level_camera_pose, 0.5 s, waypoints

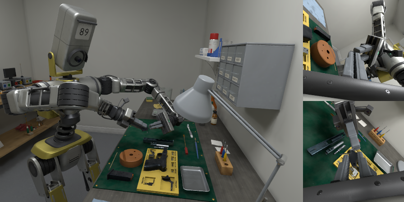R -28 372 854, 86 49 16, 48 -65 -59, 19. L 16 377 869, -74 -5 -68, -41 -77 50, 3. Base. Camera 1401, 1 27 96, 100 -4 0
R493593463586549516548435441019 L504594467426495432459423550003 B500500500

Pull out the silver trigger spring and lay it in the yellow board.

R496599442585552505532456416000 L512601452433548443429435528000
